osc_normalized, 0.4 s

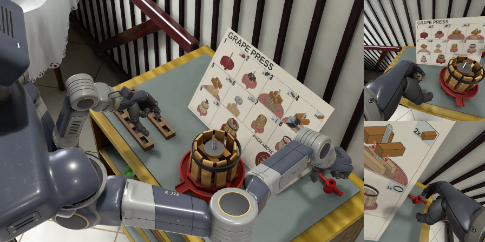R 706 -353 110, -1 2 -100, 99 -16 -1, 51, tips 15 14 124, 24 80 126, 6 80 125, -10 41 66, -22 39 60. L 375 -2 206, 25 -43 -87, -86 -50 0, 33, tips 15 -14 124, 15 -80 125, 6 -44 74, -9 -40 66, -21 -39 59. Base. Camera -27 -725 1143, 38 55 -75, 82 -57 0

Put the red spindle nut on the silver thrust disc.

[0.190, -0.052, -0.187, -0.012, 0.001, -0.122, -0.06, 0.000, 0.000, 0.000, 0.000, 0.000, 0.000, 0.000, 0.000, 0.000, 0.000, 0.000, 0.000, 0.000, 0.000, 0.000, 0.000, 0.000, 0.000, 0.000, 0.000, 0.000, 0.31, 0.000, 0.000, 0.000, 0.000, 0.000, 0.000, 0.000, 0.000, 0.000, 0.000, 0.000, 0.000, 0.000, 0.000, 0.000, 0.000, 0.000, 0.000]
